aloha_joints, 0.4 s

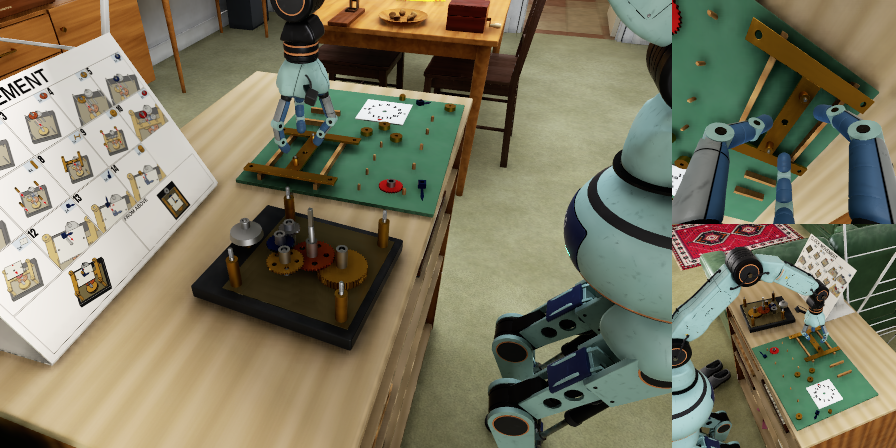R joints 0 37 84 0 51 0, 558 6 63, 0 1 -100, 100 0 0, 61, tips 0 -23 147, 40 23 149, -40 23 149. Torso joints 268. Base. Camera 240 786 500, 25 -75 -61, -95 -31 -1
[-0.008, 0.640, 1.461, 0.006, 0.891, 0.000, 0.43, 0.000, -0.023, 0.147, 0.040, 0.023, 0.149, -0.040, 0.023, 0.149, 0.268, 0.000, 0.000, 0.000]

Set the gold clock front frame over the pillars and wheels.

[-0.008, 0.641, 1.461, 0.006, 0.891, 0.000, 0.56, 0.000, -0.023, 0.147, 0.052, 0.030, 0.147, -0.052, 0.030, 0.147, 0.268, 0.000, 0.000, 0.000]
